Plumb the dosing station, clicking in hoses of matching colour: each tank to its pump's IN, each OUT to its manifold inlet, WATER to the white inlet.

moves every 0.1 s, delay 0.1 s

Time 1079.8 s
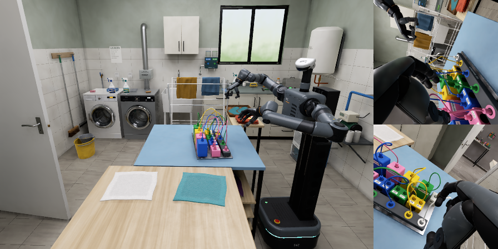C520 R589604689505599486400504493032t517514609i527579610m506544575r487540567e674576764 L592620591438577516502522402059t516491624i527416625m506415625r484416621e692607517

L497474495e497495500
L498487497m500497500
Li500499500
hold
hold
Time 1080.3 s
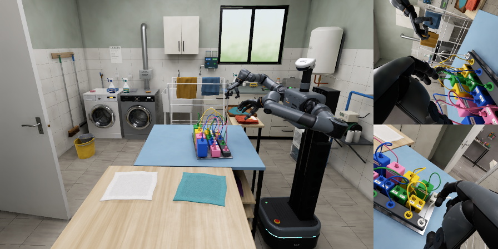C520 R589604689505599486400504493032t517514609i527579610m506544575r487540567e674576764 L591608588437576516504523403080t516502624i528406625m506405625r483405621e690603517

hold
hold
hold
hold
hold
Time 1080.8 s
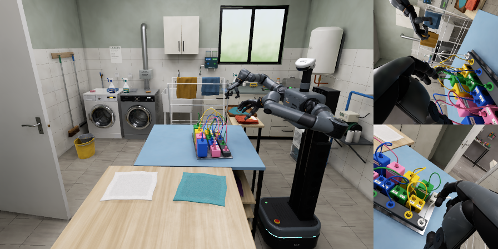C520 R589604689505599486400504493032t517514609i527579610m506544575r487540567e674576764 L591608588437576516504523403080t516502624i528405625m506405625r483405621e690603517

hold
hold
hold
hold
hold
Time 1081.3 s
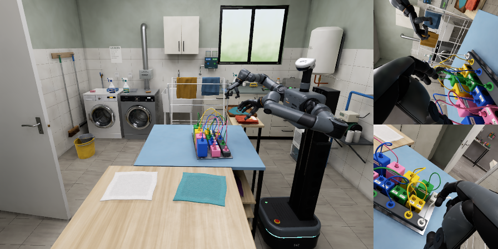C520 R589604689505599486400504493032t517514609i527579610m506544575r487540567e674576764 L591608588437576516504523403080t516502624i528405625m506405625r483405621e690603517

done
